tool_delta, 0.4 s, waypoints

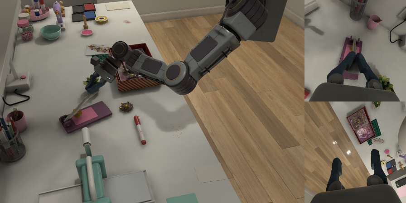R 52 286 1199, -15 98 -16, -99 -15 -3, 72. L -225 648 815, -66 61 -44, -56 0 83, 0. Base. Camera 775, 0 66 76, 100 0 0

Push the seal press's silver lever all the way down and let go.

R500500500 L447500506500503500501 B500500500
